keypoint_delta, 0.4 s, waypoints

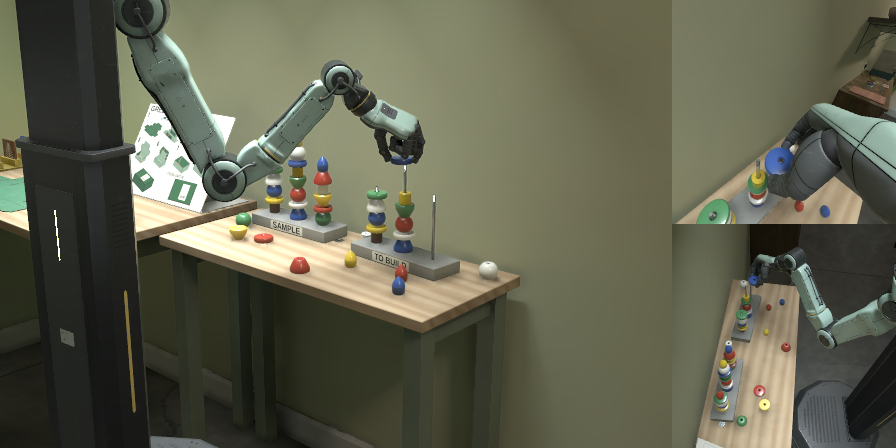R 156 454 2098, 13 90 42, 95 0 -30, 30, tips 20 22 149, 20 87 150, 8 54 76, -14 52 68. Camera 738, 0 28 96, 100 0 0

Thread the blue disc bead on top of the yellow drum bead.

R511503535513500495484500505t501518497i502482496m500499500r500499500
